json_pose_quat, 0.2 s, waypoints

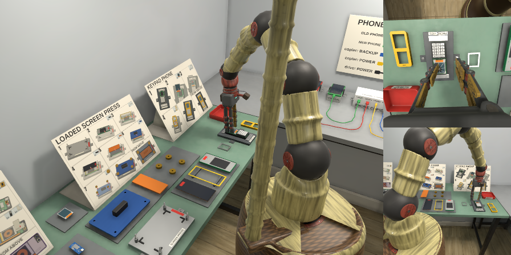R 640 -74 919, -11 -7 -99, -64 77 2, 48. Base. Camera -558 570 1749, 80 -29 -53, -34 -94 0
{"arm": {"position": [0.640, -0.074, 0.919], "rotation": [0.062, 0.341, -0.938, 0.014], "gripper": 0.048}, "base": [0.000, 0.000, 0.000]}

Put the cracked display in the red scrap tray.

{"arm": {"position": [0.655, -0.092, 0.911], "rotation": [0.072, 0.340, -0.937, 0.021]}}
